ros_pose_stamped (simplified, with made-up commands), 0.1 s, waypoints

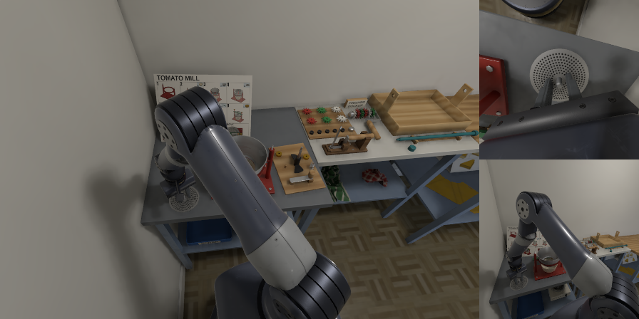R 482 256 19, 1 0 -100, -40 92 0, 28. Base. Head -12 51. Camera 16 139 777, 62 -13 -78, -21 -98 0
pose: {position: {x: 0.4825, y: 0.2562, z: 0.0190}, orientation: {x: -0.206, y: 0.979, z: -0.002, w: 0.002}}
gripper: {position: 0.0280}
base: {forward: 0.0000, left: 0.0000, turn_left: 0.000}
head: {pan: -0.213, tilt: 0.889}

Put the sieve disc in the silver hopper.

pose: {position: {x: 0.4825, y: 0.2562, z: 0.0195}, orientation: {x: -0.210, y: 0.978, z: -0.003, w: -0.002}}
gripper: {position: 0.0000}
base: {forward: 0.0008, left: 0.0005, turn_left: 0.000}
head: {pan: -0.211, tilt: 0.889}
